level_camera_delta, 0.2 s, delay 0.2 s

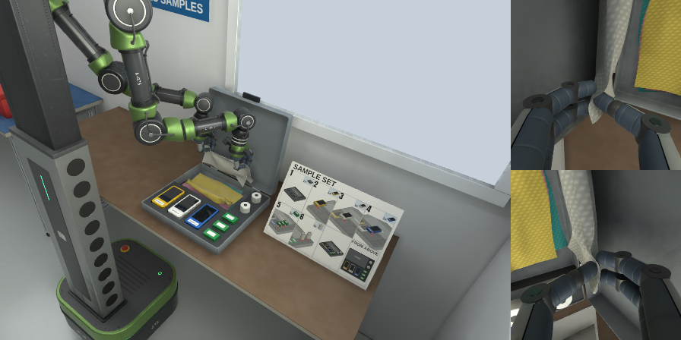R 27 835 1175, 23 90 36, 50 -43 75, 0, tips 0 -6 141, 12 9 145, -12 9 144. L -133 835 1281, 23 90 36, -50 43 -75, 0, tips 0 6 141, 12 -8 145, -12 -8 144. Base. Camera 982, 5 59 81, 100 -9 0

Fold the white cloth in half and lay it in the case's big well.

R480525471491500505500t500514493i500487494m500489495 L481525471491500506500t500487493i500511495m500513494 B500500500
